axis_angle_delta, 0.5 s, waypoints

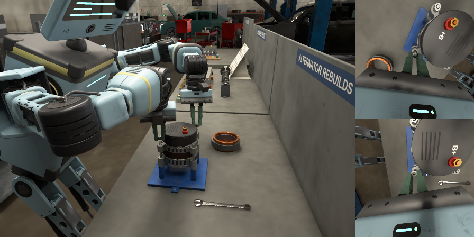R 407 -133 1020, -3 21 -98, 98 18 0, 12. L 523 -8 1020, 4 -21 -98, -98 -18 0, 12. Base. Camera 568 -885 1397, -12 92 -38, 99 12 -2

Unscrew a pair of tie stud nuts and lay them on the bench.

right position: -3.9 -3.0 -3.4; rotation: 0.00 -0.01 -1.00 37.6; gripper: 0.0
left position: 3.9 3.0 -3.2; rotation: 0.01 -0.01 -1.00 37.6; gripper: 0.0
base: 0.0 0.0 0.0
